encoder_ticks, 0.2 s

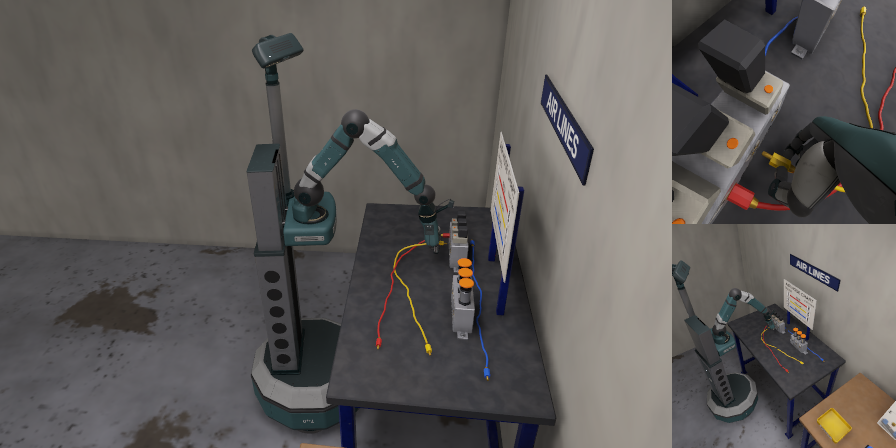R joints 14 28 114 28 96, 550 -90 44, 34 53 -78, -17 -78 -61, 2, tips 18 34 106, 18 58 107, 7 44 63. Torso joints 620. Base. Camera 243 -1751 1190, -4 85 -53, 100 2 -5
2209,2361,3347,2372,3139,2,18,34,106,18,58,107,7,44,63,620,0,0,2048

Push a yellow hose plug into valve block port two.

2209,2353,3364,2343,3139,0,21,56,93,24,36,92,7,44,63,620,0,0,2048
